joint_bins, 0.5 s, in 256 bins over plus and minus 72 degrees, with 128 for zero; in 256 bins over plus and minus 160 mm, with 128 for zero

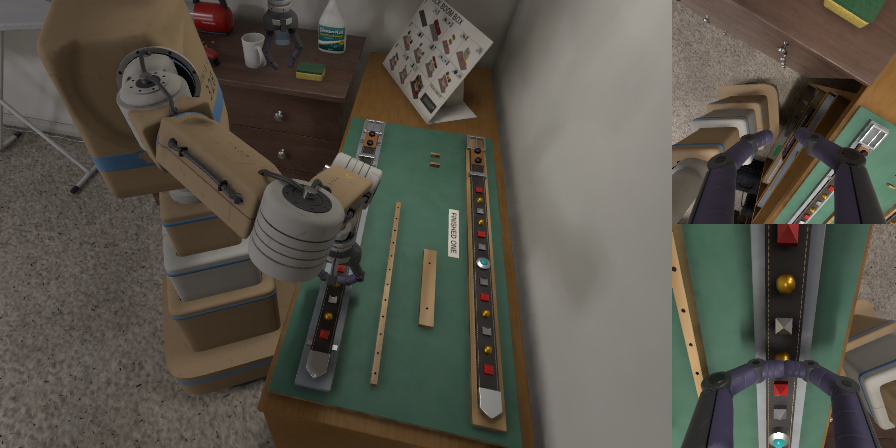R joints 96 68 -119 123 -67 -12 -9, 271 -396 38, 0 0 -100, -87 49 0, 0, tips 0 -6 128, 0 4 129. L joints 128 34 -115 129 -69 22 2, 308 236 212, 0 0 -100, 100 1 0, 25, tips 0 21 146, 0 -20 147. Torso joints 513. Base. Camera 102 -813 757, 23 61 -76, 95 -31 4

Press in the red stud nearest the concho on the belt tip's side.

130 114 129 128 127 131 142 0 128 127 128 128 129 127 128 128 128 129 128 128 129 50 128 128 128 128 128 128 128 128 128 128
